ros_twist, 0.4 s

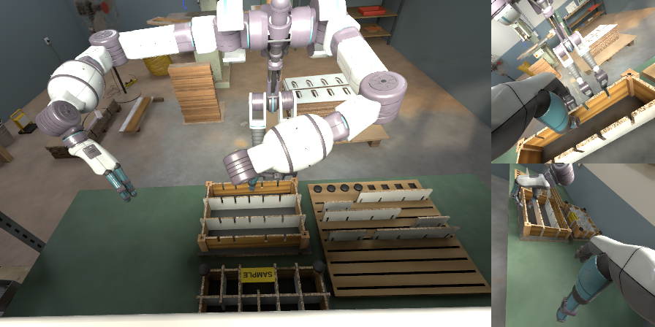R 623 -576 187, 0 0 -100, 66 75 0, 119, tips 21 -14 152, 30 130 154, 6 130 155. L 559 -135 82, -4 -1 -100, 100 -4 -4, 14, tips 21 -41 153, 30 -76 154, 6 -75 155. Base. Camera 1139 -123 772, -70 -4 -71, 1 100 -6

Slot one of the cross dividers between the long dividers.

right_twist: {linear: {x: 0.000, y: 0.000, z: 0.000}, angular: {x: 0.00, y: 0.00, z: 0.00}}
right_gripper: {position: 0.119}
right_thumb: {thumb_x: 0.000, thumb_y: 0.000, thumb_z: 0.000}
right_index: {index_x: 0.000, index_y: 0.000, index_z: 0.000}
right_middle: {middle_x: 0.000, middle_y: 0.000, middle_z: 0.000}
left_twist: {linear: {x: 0.003, y: 0.006, z: 0.056}, angular: {x: 0.00, y: 0.00, z: 0.02}}
left_gripper: {position: 0.014}
left_thumb: {thumb_x: 0.000, thumb_y: 0.000, thumb_z: 0.000}
left_index: {index_x: 0.000, index_y: 0.003, index_z: 0.002}
left_middle: {middle_x: 0.000, middle_y: 0.000, middle_z: 0.000}
cmd_vel: {linear: {x: 0.000, y: 0.000}, angular: {z: 0.000}}
